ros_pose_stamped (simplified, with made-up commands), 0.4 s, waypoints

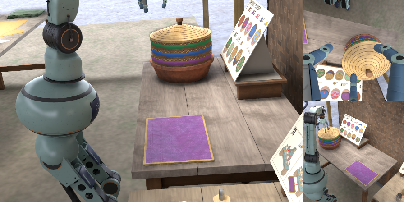R 319 272 373, 1 0 -100, 30 95 1, 103, tips 0 -60 147, 51 30 146, -51 30 146. Base. Camera 387 -1579 690, -5 92 -38, 100 2 -8
pose: {position: {x: 0.3189, y: 0.2717, z: 0.3726}, orientation: {x: 0.154, y: 0.988, z: 0.002, w: 0.007}}
gripper: {position: 0.1028}
thumb: {thumb_x: 0.0000, thumb_y: -0.0598, thumb_z: 0.1467}
index: {index_x: 0.0512, index_y: 0.0299, index_z: 0.1465}
middle: {middle_x: -0.0512, middle_y: 0.0297, middle_z: 0.1464}
base: {forward: 0.0000, left: 0.0000, turn_left: 0.000}

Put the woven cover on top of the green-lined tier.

pose: {position: {x: 0.3015, y: 0.2571, z: 0.3776}, orientation: {x: 0.154, y: 0.988, z: 0.000, w: 0.001}}
gripper: {position: 0.1030}
thumb: {thumb_x: 0.0000, thumb_y: -0.0595, thumb_z: 0.1465}
index: {index_x: 0.0515, index_y: 0.0300, index_z: 0.1464}
middle: {middle_x: -0.0515, middle_y: 0.0298, middle_z: 0.1464}
